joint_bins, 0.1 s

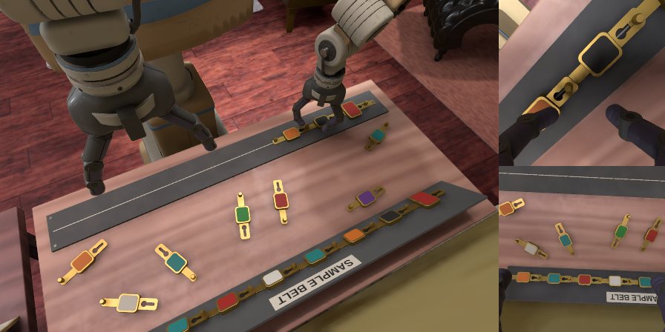R joints 130 2 -116 85 -69 41 82, 399 -93 322, 0 0 -100, 0 100 0, 126, tips 0 -74 146, 0 74 147. L joints 81 47 -110 124 -70 -21 31, 274 287 54, 1 -1 -100, 68 73 0, 44, tips 0 30 146, 0 -30 147. Torso joints 540. Base. Camera 624 -75 644, -45 23 -86, 44 90 1

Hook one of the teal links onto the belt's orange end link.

128 128 128 128 128 128 128 255 128 128 128 128 128 128 126 135 132 122 129 132 153 87 128 128 128 128 128 128 128 128 128 128
